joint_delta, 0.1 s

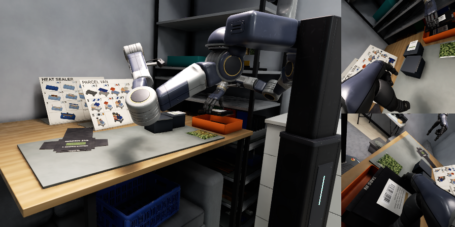R joints 28 69 -59 49 92 -99 -88, 553 -170 102, -2 2 -100, -28 96 2, 96, tips 16 -26 116, 21 119 116, 4 118 118, -12 120 113, -28 112 96. L joints 80 66 -60 102 89 -78 -23, 469 327 221, 14 -10 -99, -80 57 -17, 50, tips 15 -2 125, 15 -92 126, 6 -44 74, -10 -41 66, -22 -39 59. Torso joints 622. Base. Camera -525 741 363, 86 -48 -20, -48 -88 4

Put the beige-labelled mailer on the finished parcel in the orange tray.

R503505502490497495490500t498509504i499488505m500492502r500499501 L500500500500500500499499t500500500i500501500m500500500r500500500l500500500 B500500500
